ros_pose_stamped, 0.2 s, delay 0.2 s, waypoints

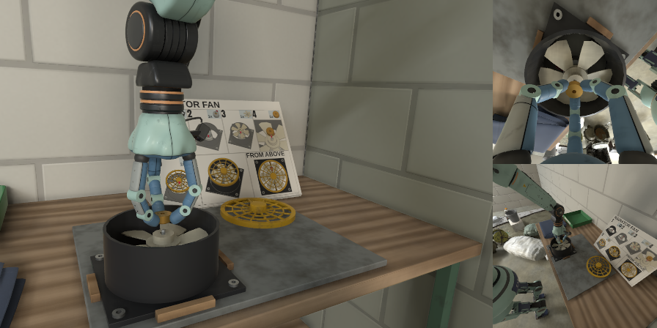R 429 113 112, -2 0 -100, -100 -3 2, 20, tips 0 -19 146, 15 9 146, -15 9 146. Camera -58 233 299, 86 -46 -21, -46 -89 5
pose: {position: {x: 0.4286, y: 0.1125, z: 0.1116}, orientation: {x: 0.717, y: -0.698, z: -0.007, w: 0.005}}
gripper: {position: 0.0201}
thumb: {thumb_x: 0.0000, thumb_y: -0.0192, thumb_z: 0.1460}
index: {index_x: 0.0154, index_y: 0.0092, index_z: 0.1458}
middle: {middle_x: -0.0148, middle_y: 0.0085, middle_z: 0.1456}

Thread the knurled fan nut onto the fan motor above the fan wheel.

pose: {position: {x: 0.4268, y: 0.1110, z: 0.1047}, orientation: {x: 0.716, y: -0.698, z: -0.007, w: 0.005}}
gripper: {position: 0.0053}
thumb: {thumb_x: 0.0000, thumb_y: -0.0064, thumb_z: 0.1397}
index: {index_x: 0.0012, index_y: -0.0006, index_z: 0.1378}
middle: {middle_x: -0.0011, middle_y: -0.0005, middle_z: 0.1377}
